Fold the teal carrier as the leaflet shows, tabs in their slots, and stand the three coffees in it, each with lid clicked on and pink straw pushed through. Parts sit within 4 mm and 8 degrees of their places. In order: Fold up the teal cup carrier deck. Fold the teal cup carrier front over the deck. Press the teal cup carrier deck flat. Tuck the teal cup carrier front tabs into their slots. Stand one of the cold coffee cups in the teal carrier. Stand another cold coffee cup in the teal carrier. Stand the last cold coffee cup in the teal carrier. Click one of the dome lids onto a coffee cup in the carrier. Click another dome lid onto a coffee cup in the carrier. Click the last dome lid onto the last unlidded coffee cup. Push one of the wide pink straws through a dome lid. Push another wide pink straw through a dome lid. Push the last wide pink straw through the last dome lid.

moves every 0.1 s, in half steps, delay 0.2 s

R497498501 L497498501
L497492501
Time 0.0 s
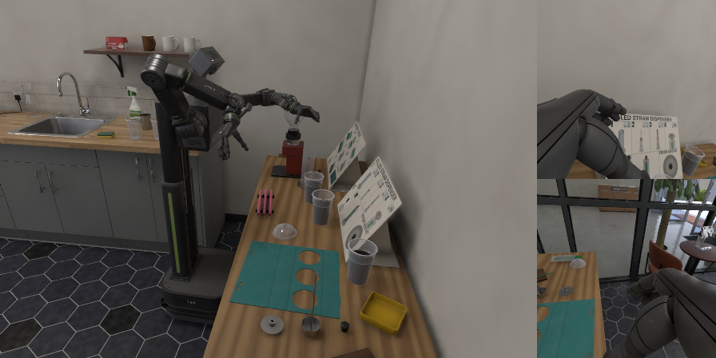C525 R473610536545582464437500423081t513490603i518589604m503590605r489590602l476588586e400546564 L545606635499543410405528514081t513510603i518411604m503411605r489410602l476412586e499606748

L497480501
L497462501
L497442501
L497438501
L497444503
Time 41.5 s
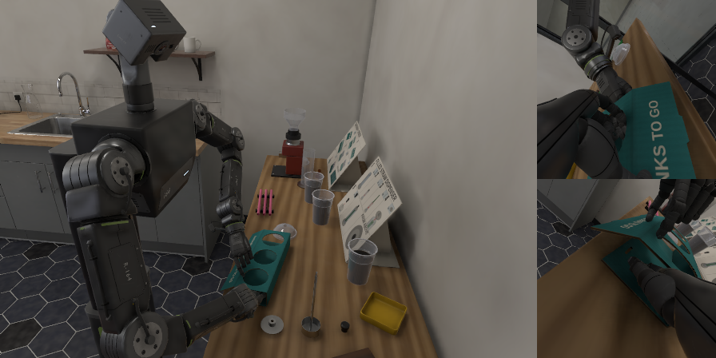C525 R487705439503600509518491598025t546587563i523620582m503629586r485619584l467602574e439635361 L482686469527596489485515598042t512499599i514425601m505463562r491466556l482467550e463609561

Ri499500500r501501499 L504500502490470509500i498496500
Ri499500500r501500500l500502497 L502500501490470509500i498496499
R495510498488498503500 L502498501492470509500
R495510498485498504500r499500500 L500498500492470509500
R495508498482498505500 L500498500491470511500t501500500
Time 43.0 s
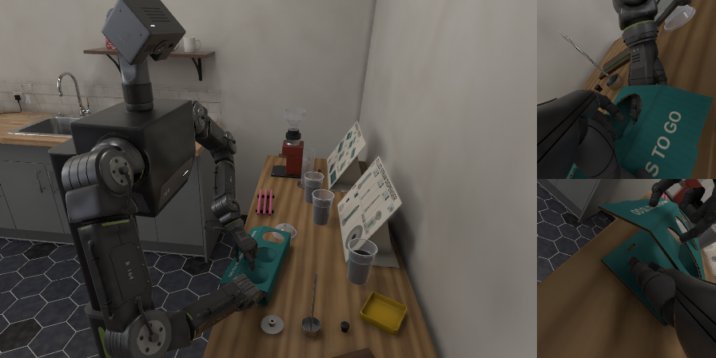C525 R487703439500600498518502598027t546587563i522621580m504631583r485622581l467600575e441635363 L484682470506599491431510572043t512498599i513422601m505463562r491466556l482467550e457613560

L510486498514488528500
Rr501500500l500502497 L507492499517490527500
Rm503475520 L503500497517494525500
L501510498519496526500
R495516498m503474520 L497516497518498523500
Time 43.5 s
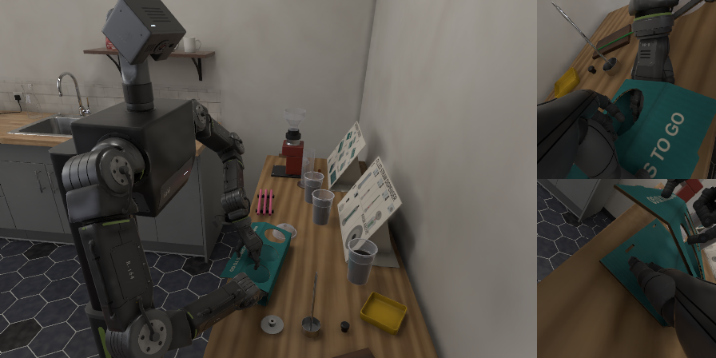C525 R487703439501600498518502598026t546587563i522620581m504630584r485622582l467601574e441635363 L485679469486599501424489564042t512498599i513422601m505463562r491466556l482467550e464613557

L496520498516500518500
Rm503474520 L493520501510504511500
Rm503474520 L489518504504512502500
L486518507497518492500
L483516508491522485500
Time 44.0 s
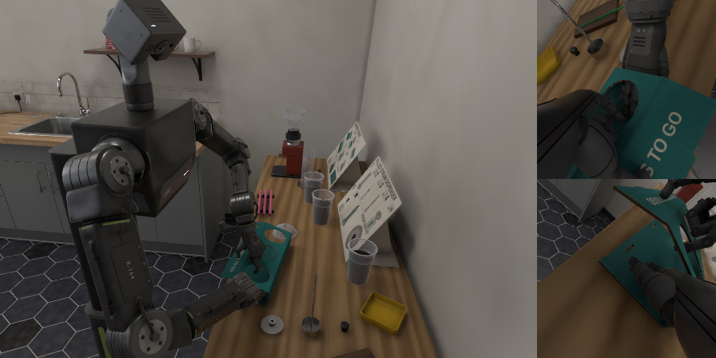C525 R487702439501600498518502598026t546587563i522620581m504630585r485622582l467601574e441635363 L485682469471595513427470561043t512498599i513422601m505463562r491466556l482467550e469617551

Rm502473521 L483516510488522482500
L483514510487522481500
Rm503472521l500499500 L485514509487524481500
L488514508487524481500e485486520
Rl500502497 L492514508485524480500e487484519
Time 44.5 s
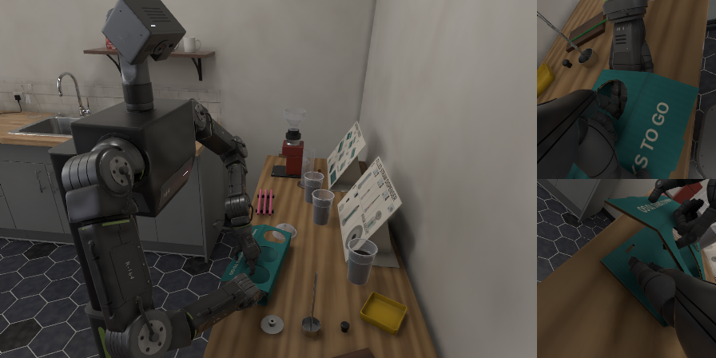C525 R487703439501600498518502598026t546587563i522620581m504630584r485622582l467602574e441635363 L482685470481598512434479572043t512498599i513422601m505463562r491466556l482467550e466615554

Rm503471522 L493514506485522480500
L495514507482522481500
Rr500499501 L498514505482522481500
Rm503470523l499502497 L499512506484522482500
L501512507484524482500t497499500
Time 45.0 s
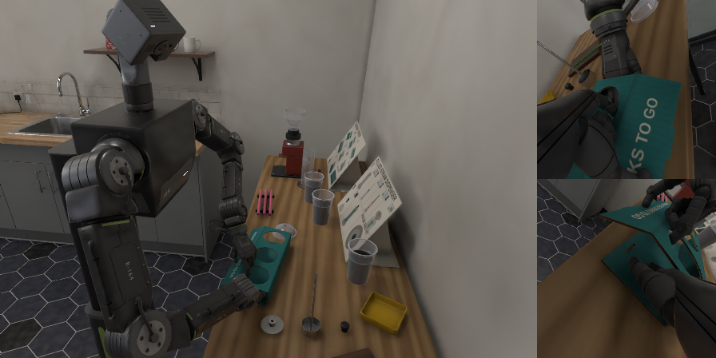C525 R487703439501600498518502598027t546587563i522621581m503631583r485622581l467601574e441635363 L481687471496600503445495584043t513498599i513422601m505463562r491466556l482467550e463612558

Ri500499501r500499502 L502510505484524482500
Ri500499502m504470523 L504512506486526483500
L505510504488526482500t494499501
Rr500498502 L507510505490528483500
Ri500497503r500497503 L505508504490526483500i503502501
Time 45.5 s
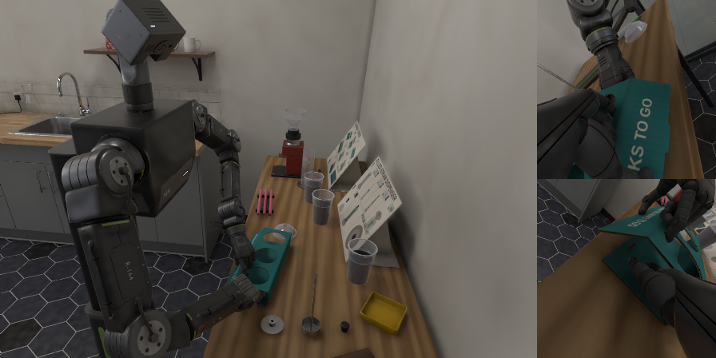C525 R487703439501600498518501598027t546587563i522621580m503631583r485623581l467601574e441635363 L481689471508599492460511591043t516498599i511421601m505463562r491466556l482467550e460611560

Ri500496504 L505508504493522486500
Ri501497503r500499501 L505506504494516489500t492498500
Ri501498502r500498502l500499500 Li505504502
Rl500502498 L501504503497508497500t490498500
Li505505501m500500502
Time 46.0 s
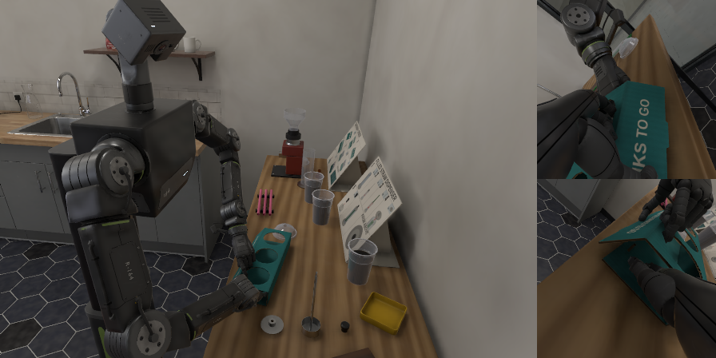C525 R487703439501600499518501598027t546587563i522621581m503632582r485622581l467602574e441635363 L482690471517597485475519595044t519498599i510420601m505464561r491466556l482467550e460610561

Rr500497503 Li506506501
Rl500500499
Ri500497503l500500499 Li506506501
Rm505470524r500497504 L501504503500506496500i507506501
Ri500497504 L501502503498508495500
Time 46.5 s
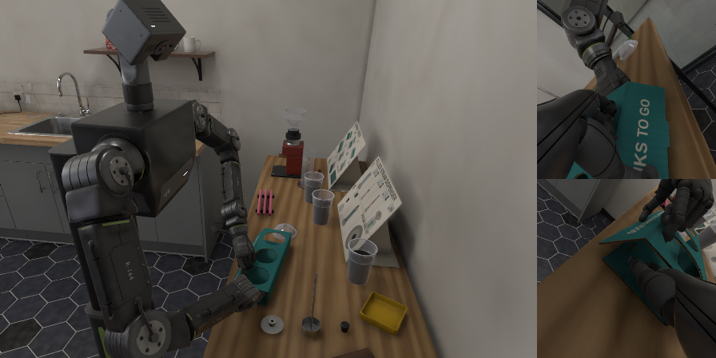C525 R487703439501600499518501598027t546587563i523621580m503632582r485622581l467603572e441635363 L482690471517597484477520595044t520499599i511420601m505464562r491466556l482467550e460610561

R498510499485498504500 L503498503496512489500i507506501
R498510499487498505500m505470524 L503492503493516486500i506506501
R498512499491498505500 L505490502492522483500
R496514498496498505500i501496504 L505490502493526482500i505506501
R496518498498498504500 L507492503493528482500m500500499
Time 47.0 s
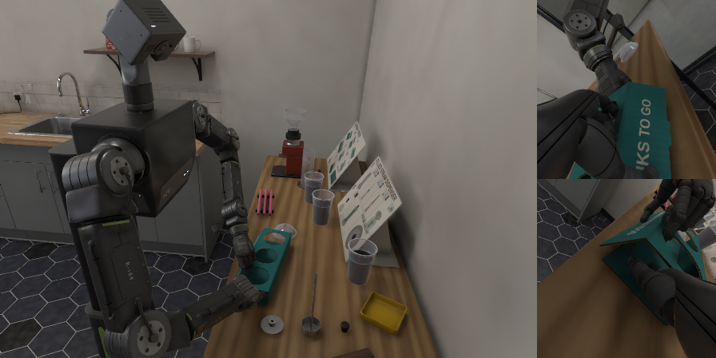C525 R487703439501600499518501598027t546587563i522621581m503631582r485622582l467603571e440635362 L483689471520596482480522595044t520499599i513421601m505464563r491466556l482467550e459609562

R497518497501498503500i500498502r500498502 L505496502494528484500t485497500
R498518495499498502500 L506500501495526487500
R498516495499498502500 L504504500497522492500
Ri500499501 L503504499498516495500t485497500i504504500
R497514497m504474519r499500500 Li504503500
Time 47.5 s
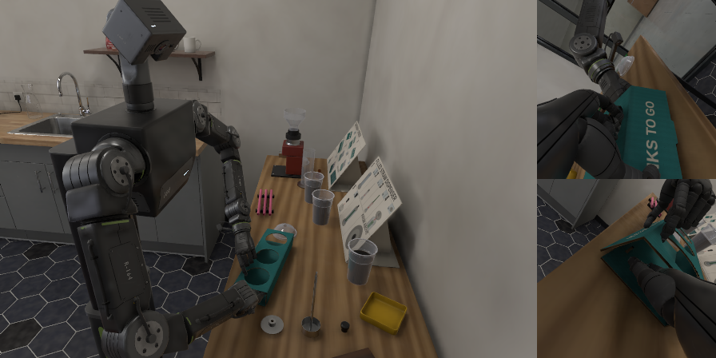C525 R487704440502600506518493598025t546587563i523619583m504629586r486620584l467603571e440635361 L485688472526593474497527596043t521499599i513423602m505463562r491466556l482467550e460608562

Ri499500500r499501499 L500500500
Lt487497500
Ri499501499m504475518r500501499 Li503503500
Rr500501499 Lt486497500i503502500
Ri500501499m504476517 Lt484497500
Lt486497500
hold
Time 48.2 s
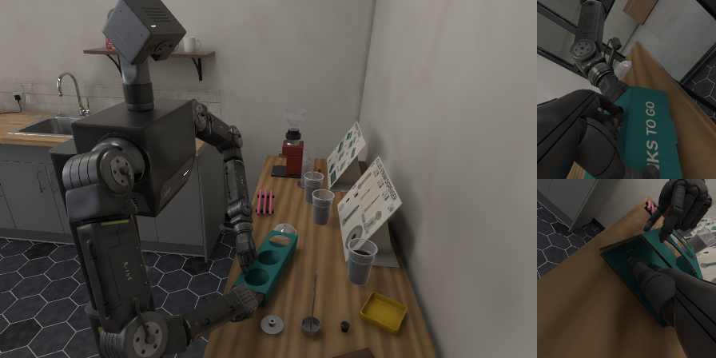C525 R487705440503600509518490598024t546587563i522620582m504628586r485621583l467603571e439635361 L485688472526593473502528596043t521499599i513423602m505464562r491466556l482467550e462607562

L499500497t486497500
Li503502500
hold
Rm503475518
hold
Rm503475519 Lt487496499
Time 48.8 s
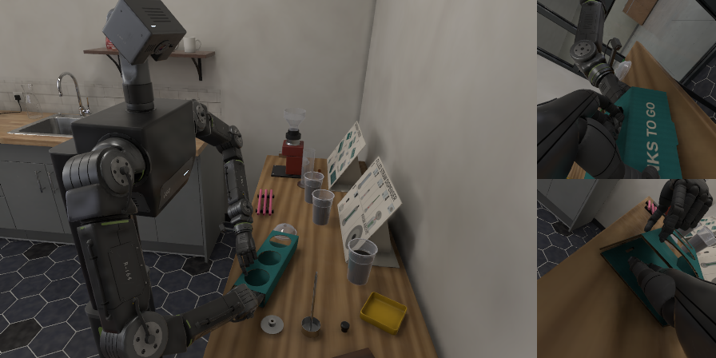C525 R487705439503600509518491598025t546587563i522620582m504628586r485622582l467603571e439635361 L485688472526593473503528596044t519499600i513423601m505464562r491466556l482467550e462607562

Li502501500
Rm503474520 L501502498497500501500
L501502498497496503500t488497500
L502500496494488504500
Rm503475520 L502500496493482506500
L502498496492478509500t491497499
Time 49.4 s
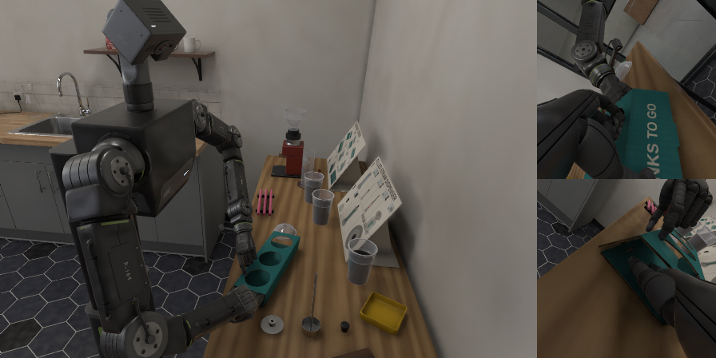C525 R487705439502600509518490598025t546587563i522620582m504629585r485622582l467603571e439635361 L485688472525593472501528596043t515499600i513422601m505464562r491466556l482467550e461608562

L502498495492474509500
Rm502475519 L502498495489472510500t495497499i499500500
Rm502476519 L502498495489472510500i498499500
R496508500486496502500 L502498495489472510500t498496500i498499500
R496508500483496504500 L502498495489470510500
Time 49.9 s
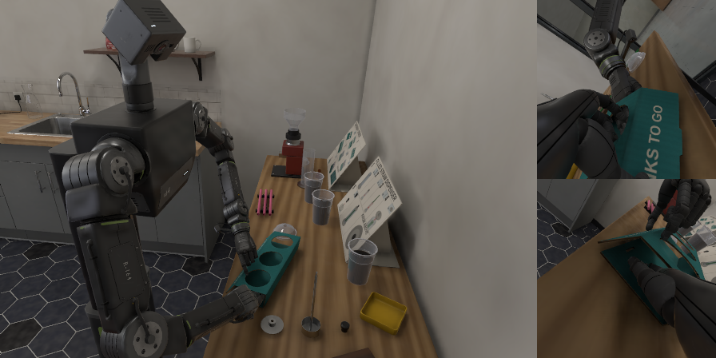C525 R487705439502600509518490598025t546587563i522620582m505629585r485622582l467603571e440635361 L485687471524593472483532593043t509499600i515423601m505464562r491466556l482467550e453611562

R495506502479496504500 L503498497491470511500t500497500i499499500
R495504502476498505500m502476519r500501499 L502498496491470511500
R495504502473498506500m502474520 L503496497494472513500t502498499
R497502503472498505500r501501499 L503494497498474514500
R498504504473496506500r501499500 L508490497504476517500t502499500
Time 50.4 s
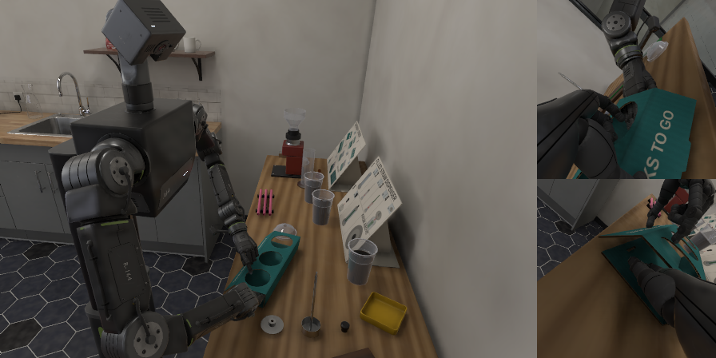C525 R487704439502600506518494598026t546587563i522621581m504630584r485622581l467603571e440635361 L485686470522593471461536585042t508497600i513422601m505464562r491466556l482467550e442615561

R498504504476496505500i501499501m503472522r501499501 L511488496507478518500t502499500
Ri501499501r500499500 L511484494511480520500
Rm503471523r500498502 L510482493514482522500
Ri501498502m503470523 L509482495516482524500
R497510503483496504500m503471523r500498502 L511482496516482524500t499499500
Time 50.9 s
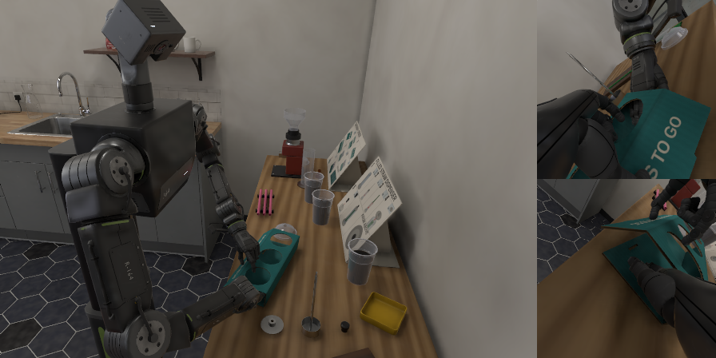C525 R487703439500600499519501598027t546587563i522622580m503632582r485623580l467603571e441635362 L486684470515596477443527578042t512498600i513422601m505464562r491466556l482467550e441616560

Rm503470523l500499501 L510484498516484524500
L510484498516484524500e540506489
Ri500499502 L507490499516490522500t499499500
Rr500500501l500500501 L505496498518494523500t499499500
L502508501521502522500
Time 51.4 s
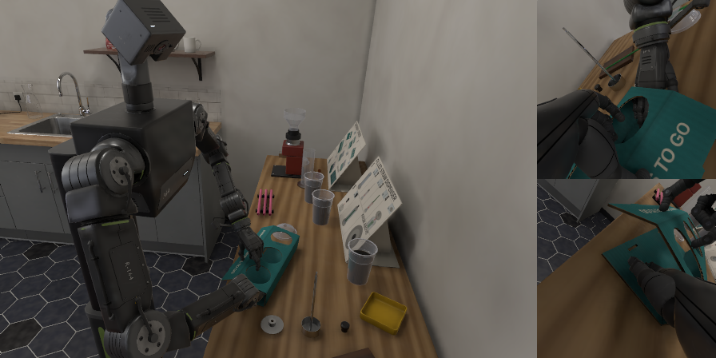C525 R487703439501600499519501598026t546587563i523620581m503631583r485621581l467602572e441635362 L487680469500599490431508572042t511497600i513422601m505464562r491466556l482467550e449617559

Ri500499501r500499502l500501500 L499514502521506522500t499500500
Rm504470522 L497520503520510520500
Ri500499500 L494520504515514515500
Ri500499500r500499501l500501498 L490520507510518507500
Rr500499500 L488518508503522497500
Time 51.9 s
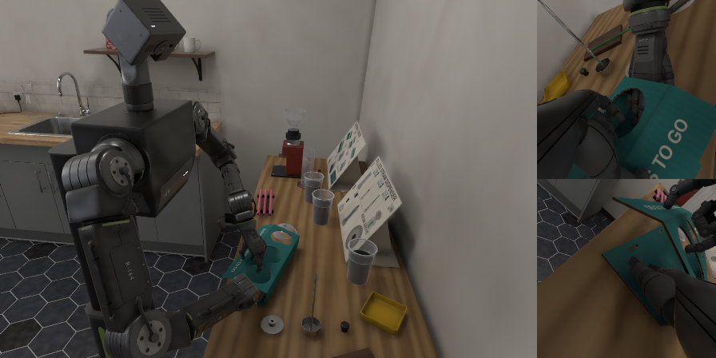C525 R487703439501600498518502598026t546587563i523621582m503631583r485622582l467603572e441635363 L487682469484599504431486571041t511497600i513422601m505464562r491466556l482467550e457619555

Ri500498502 L484518511496524489500t498500500
Rr501499501l499501499 L484518511491526485500
Rr501498502 L484518511489526484500
Rm505470523 L487516510488526484500
Rr500498503l500501498 L490514509485526485500
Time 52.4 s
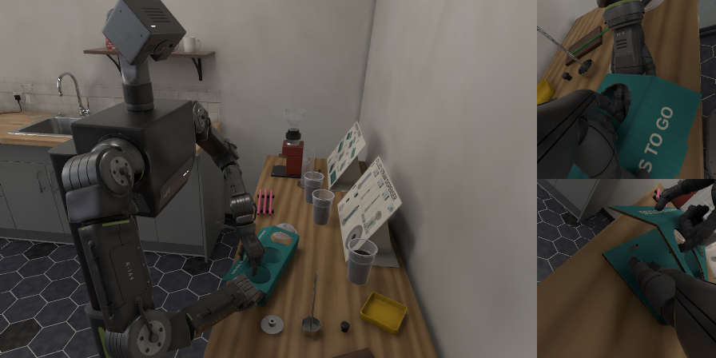C525 R487703439501600499519501598026t546587563i522620581m503631583r485622581l467603572e441635363 L485685471486599509443484580042t511497600i513422601m505464562r491466556l482467550e458618555

Rr500499501 L495512507481526483500
Rr500499502 L498510505481524483500
Rl500501499 L499512506481524483500
Ri500498503r501498503l500501499 L500512504483524484500
L502512505484526482500
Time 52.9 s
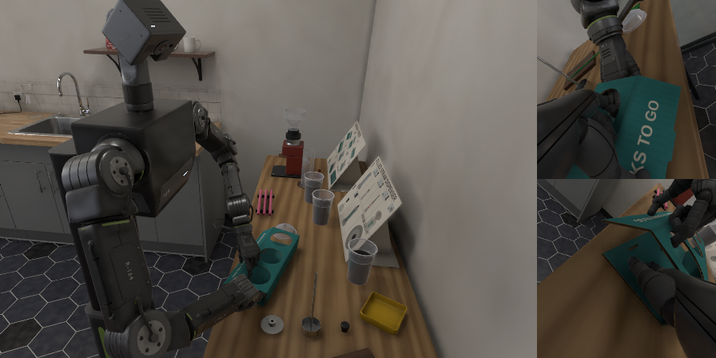C525 R487703439501600499519501598027t546587563i522621581m503631582r485622581l467603572e441635363 L484688471499600501458499591042t512498600i513422601m505463562r491466556l482467550e457614559

Ri500498503l500501498 L505510504486526483500
Rm506470523 L505508504486526483500
L507508505488526484500
Rl500501499 L507508503488526484500m500500501
Rr500497503l500501499 L507508503490522487500i501501500
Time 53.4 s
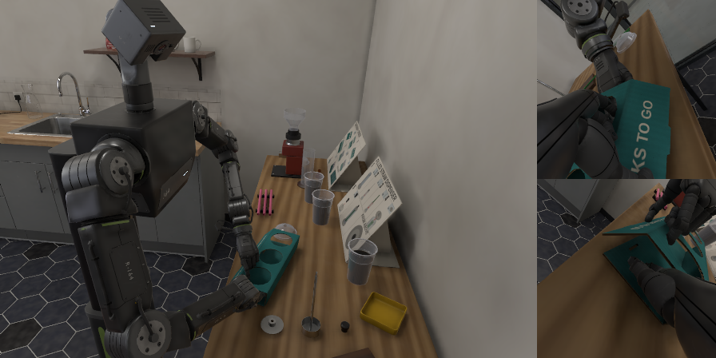C525 R487703439500600499519501598027t546587563i522621580m503632582r485623581l467603572e441635363 L484689472509599490475513596043t515498600i512421601m505464562r491466556l482467550e458611561

L505506502493516490500
Rm506470524l499501498
Ri500496504r500496504 L501502503497506497500i502502501
Rm506470524
Rr500495505l500501499 Li503502501m500500502
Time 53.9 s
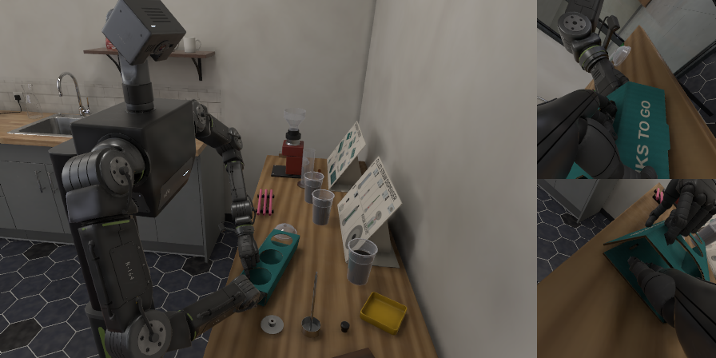C525 R487704439500600499519501598028t546587563i522622580m503632581r485623580l467604571e441635363 L485690472515597483488519597044t518499600i511421601m505464562r491466556l482467550e462609561

Ri500496505l500501499
Li503503500
Rl500501499 L500502500499504497500t491498500
Rm507470524l500501499 L502500501497508497500i503503500
R496508498 L502496501497512492500
R496510498486496502500r501495506 L503490503494516489500i504503501m500499501
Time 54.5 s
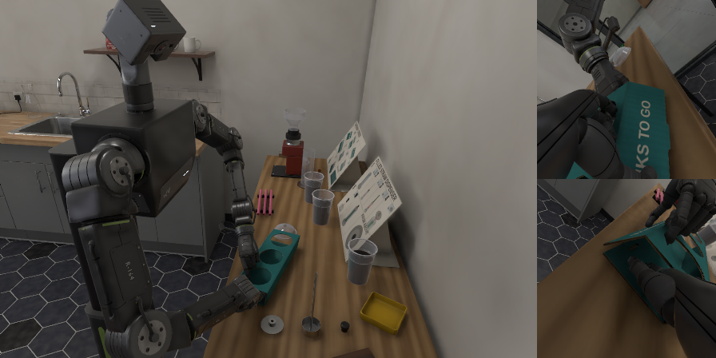C525 R487704439500600499519501598028t546587563i522622580m503632581r485623580l466604571e441635363 L485690472515597482489519597043t518498600i512421601m505464562r491466556l482467550e462609561

R496512498490496502500 L504488502494520484500t491498500
R496514498495496502500 L504486502494522484500
R495516498497496501500i500496504m506470523r500495506 L504488500494526484500m500500499
R495516496500496500500m506470523 L503494499494526484500t490498501
R495516496500496500500i500496503 L502498501494524489500
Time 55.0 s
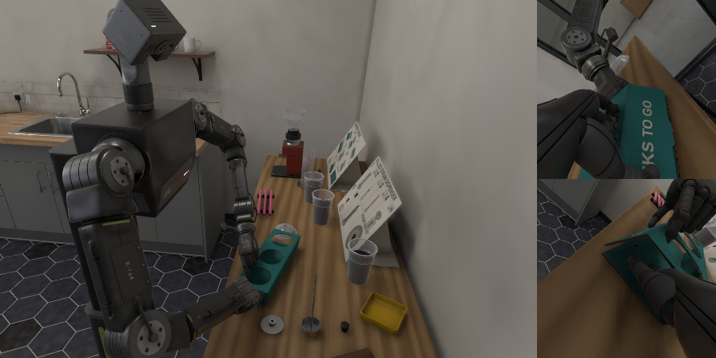C525 R487704440501600502519498598026t546587563i523620582m504631583r486621582l466604570e440635362 L487688472521595478500523597044t521499599i512422601m505463563r491466556l482467550e465607561

R495516496497496501500 L500502500497520492500t487497500
R497514497495496502500i500497503r500496504 L500502500t486498500
Ri499498502m506472520 L498502499499510497500
Ri499499502r499497503 Lt489499501
R495510496 L499502497i503504501
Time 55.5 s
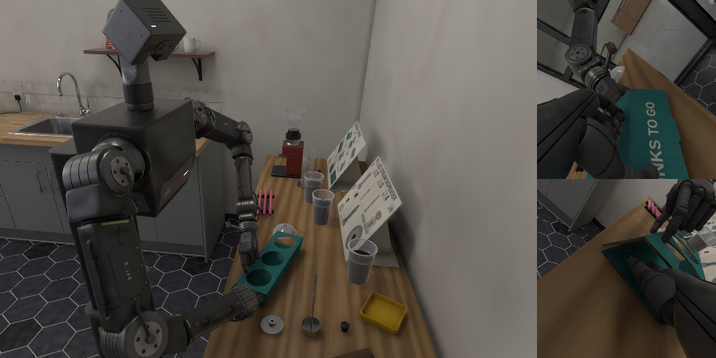C525 R487705440503600509518491598024t546587563i523618583m504629586r486620584l466604570e439635361 L487687472523594473513524596043t520498599i513421601m505463562r491466556l482467550e471603560

Rr499498502
Ri499499501 Lt489500500
Rr499498502
Rr499498501 L499502497498500499500t488500500
Ri499500500 L499502497497496501500t488501500i504503500
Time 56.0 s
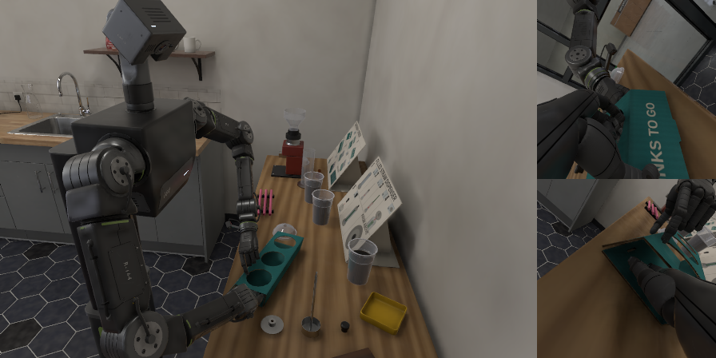C525 R487705440503600509518490598024t546587563i523619583m504629586r486620584l466604570e439635361 L487687472523593473513525596043t521498600i512422602m505463562r491466556l482467550e472602560

Rm506473520r499499500 L496502498494488504500
L496500498493482506500t488500500
Ri499500500r499498501 L496500498492476508500t488500500
Rr499498502 L496498498490474509500t488499500
Ri499500500m506473520r499499501 L496498498490472509500t490498500
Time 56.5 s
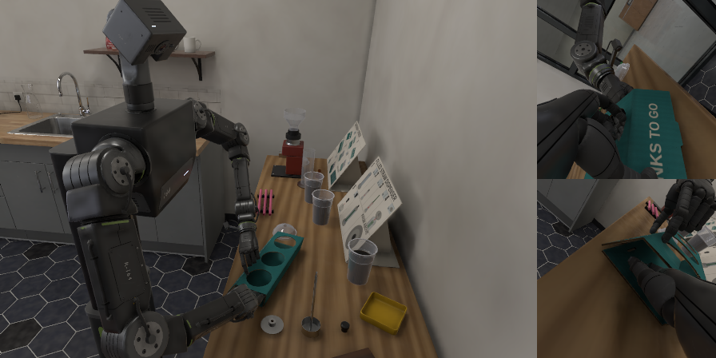C525 R487705440503600509518491598025t546587563i523620582m504629585r486620583l466604570e440635361 L487687472522594473504527596044t517500600i515423602m505463562r491466556l482467550e468604561

L497498497490472509500i501500500
R495508496488498503500 L499498497492472509500t495498500i497498500
R495508496483498504500 L499498497490470509500t497497500
R495506498481496505500i500501499r498499501 L497498497490470509500t499497500i497498500
R496504498476496505500r498499501 L497498497490470509500
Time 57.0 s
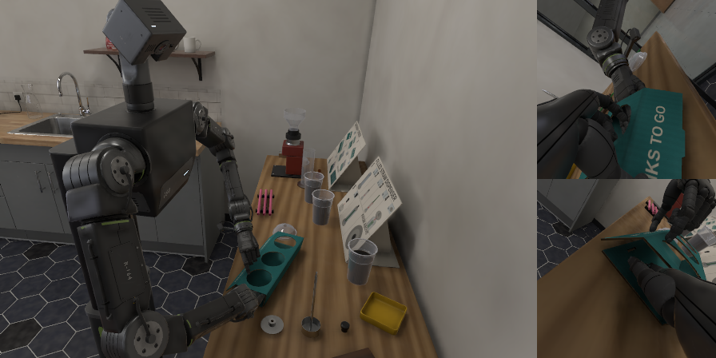C525 R487705440502600509518491598025t546587563i522620582m504629585r486620583l466604570e440635361 L486687472521594471483532593044t508500600i515423602m505463562r491466556l482467550e454610563

R496502498473496506500r498499502 L497498497492470509500t501498500
R498502499472498505500m506472521r499499502 L498498499493470510500t502498500
R497502501473496506500i500499501r499499502 L498498499494472513500
R497504501476496505500m506470523 L502494501500474515500
L505490498505476518500t501499500
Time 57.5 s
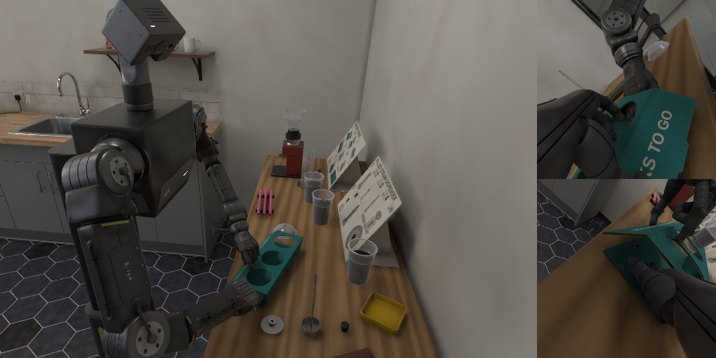C525 R487704439501600501519499598027t546587563i522622580m504632582r485623581l466604570e440635362 L486686471520594471461535585042t509498600i513422602m505463562r491466556l482467550e439616561

Ri501498503 L508486497512478518500
L509482495515480520500
L509480495514482522500
Rm506469523 L511480496516482522500
L511482496516484522500
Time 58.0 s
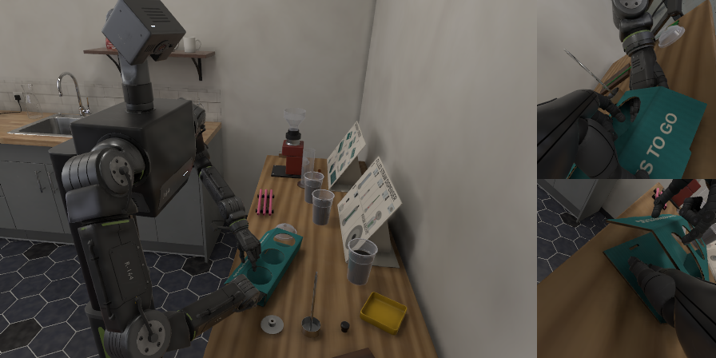C525 R487703439501600499519501598027t546587563i522621581m504631582r485622581l466604570e441635362 L486683471511597480444523579042t510498600i513422602m505463562r491466556l482467550e430620557

Rl500499501 L511482496516484522500
Rr500499502 L509486495516486522500t499500500
L505492498519490521500
Rr500498502 L503500497519496521500
Ri501499500r500499501l500499500 L502510501522502520500t500501500
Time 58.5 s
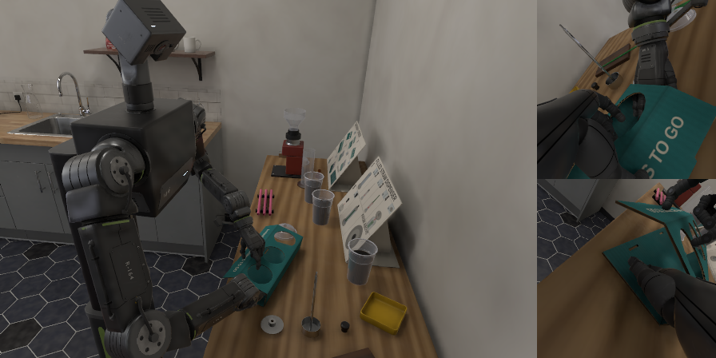C525 R487703439501600498519501598026t546587563i522621582m504630584r485622582l466603571e441635362 L488680470497600492433504574042t510497600i513422602m505463562r491466556l482467550e431625551

L499516502522506520500
Ri501500499m506471522r501500500 L498520504519510517500
Ri501499500 L494520504514514513500
Ri501498501m506471522r501500499l500501499 L490520507507518503500
Rr501499499 L486518507502522496500
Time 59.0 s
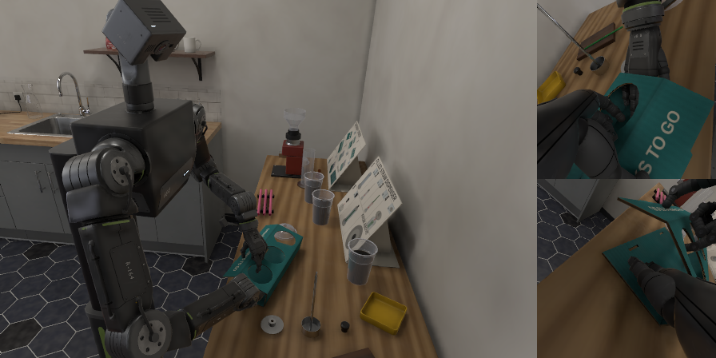C525 R487703439501600498519501598026t546587563i523620581m504630583r485621583l467602572e441635363 L488682471482598507435483574043t510498600i513422602m505463562r491466556l482467550e437630547

Ri500498501r501499499l500501499 L484516511496526489500
Ri500499501r501499499 L482516512490526487500t499499500
Rr501499499 L484516511487526485500
Ri499499502r501499499l499501500 L487516510485526485500m500501500
Ri499500501m506470523 L490514507485526485500
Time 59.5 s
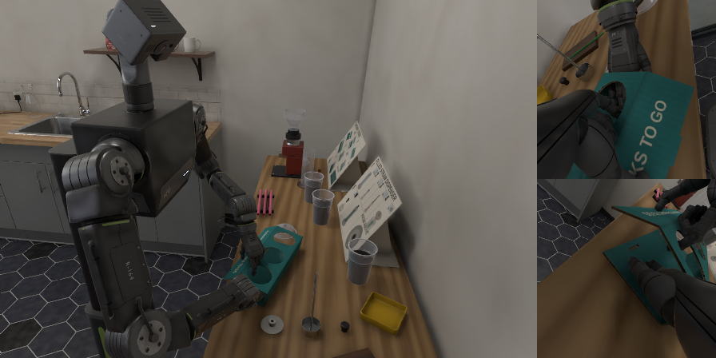C525 R487703439501600498519501598026t546587563i523619581m504631583r485622582l467603571e441635363 L485685472488599509448486584043t510498600i513422602m505463562r491466556l482467550e440628549

Ri499499502r501498500l499499501 L493512506483524484500
Ri499498503r501500498l500499501 L498512505483522484500
Ri500498502r500502496 L498512505481524483500
Ri500498503r501500500 L500512504483524484500
Rr500499501 L503510503483526484500
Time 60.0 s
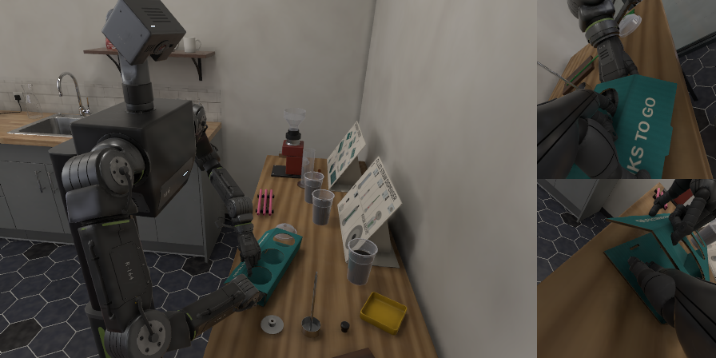C525 R487703439500600498519501598027t546587563i522620581m503632582r486622580l466603572e441635363 L484688473500600499463501593043t511498600i513422602m505464562r491466556l482467550e440622555

Rr500499502 L503510503485526485500
Ri500498503r499499502 L503510503485526485500i501501500
L503508503487526485500
Ri500498502r499499502 L505508504489526486500t495498500m500499502
Ri500496504m507470524 L505506502490522489500i503502500
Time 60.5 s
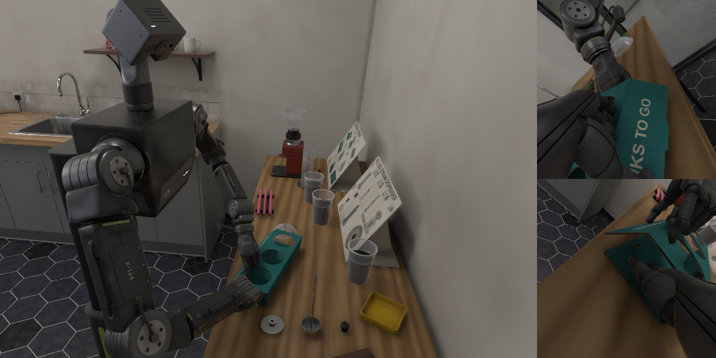C525 R487703439500600499519501598027t546587563i522621581m503632582r486622580l466603571e441635363 L485690473510599488481514597044t515499600i511421601m505464561r491466556l482467550e446617559

Rr499499503 L504504502493516490500i504503500
Ri500497503m507468524
Rr499498503 L499502502i505503501
Rr499497503 Lt492499500i505504501m500500502
Ri500497504m507470524r499496504
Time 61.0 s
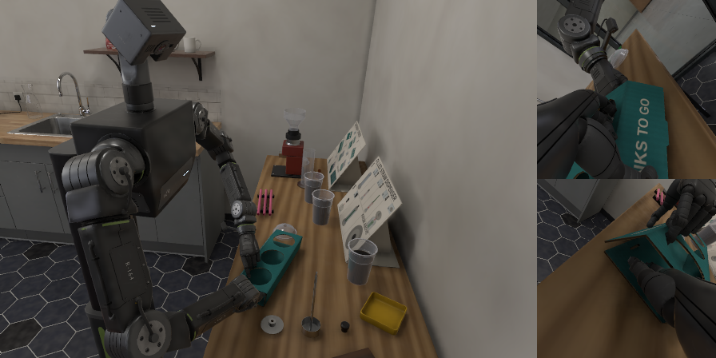C525 R487703439500600499519501598027t546587563i522621580m503632582r485623581l466603571e441635362 L486690473514597482492519598044t518498600i511420600m505463562r491466556l482467550e453613561

Rr499497503 L498502499m500500502
Li505505502
Rm508470524r499497503 L498500499497506497500
Ri500496505 L498498499
Rr499496504 L500494500495512491500t491499500i504505501
R498510499488496503500i500495505 L500490500494514489500t491499500i504506501
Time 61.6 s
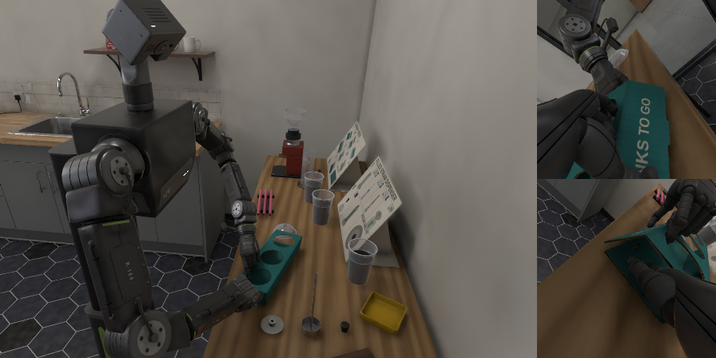C525 R487704439501600499519501598028t546587563i522622580m503632581r485623580l466603571e441635362 L486690473515597481492520598044t519499600i512421601m505464563r491466556l482467550e454613561

R498512499490496502500i500494506 L503488499492520483500
R498514499495496502500m508469524r499496504 L504488500492522483500t491498500m500500499e540474504
R496516498498496504500i500496504r499496504 L504490500494524484500t491498500e534480502
R497516497501496503500r499496504 L504492500493526486500
R495516496499496502500r499496504 L502496496494524489500i504505500
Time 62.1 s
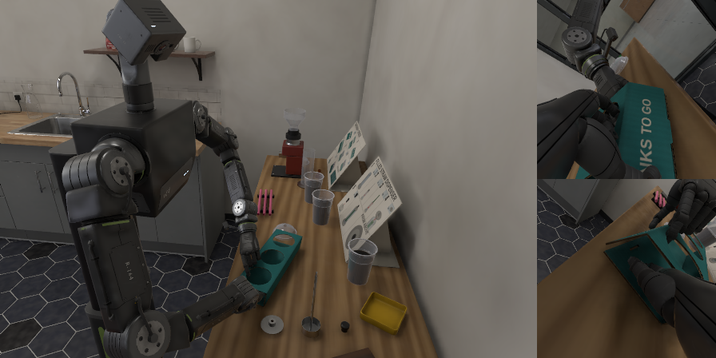C525 R487704439501600501518499598026t546587563i522620582m503631583r485621582l466603571e440635362 L487689473519595476501524597045t521500600i513422602m505463564r491466556l482467550e459609562

R496516494497498501500i500498502m508471521 L502498495495522491500i504505500
R497514497495498502500i499498502 Lt489498501
Lt489497501
Rr498499502 Lt487496501
Rl501500500
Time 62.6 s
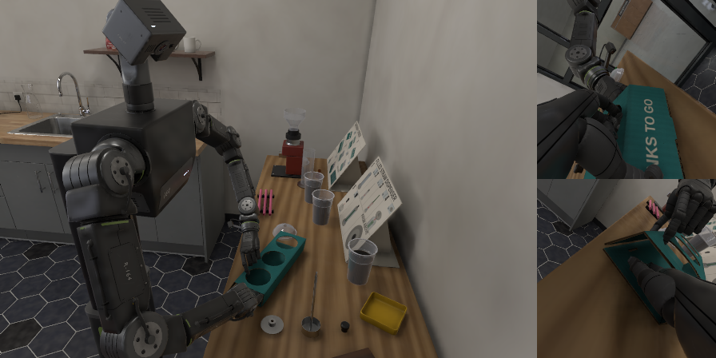C525 R487705440503600509518491598024t546587563i523619583m504629586r486619584l466603571e439635361 L488688473522593471515526595045t524500599i513422602m505463563r491466556l482467550e460609562

Ri499499501r498500501
Ri498499501r498500500 Li503504499
Rm506473519r498501499
Ri498500500 Lt486496500
Ri499501499r499501498 L498496495
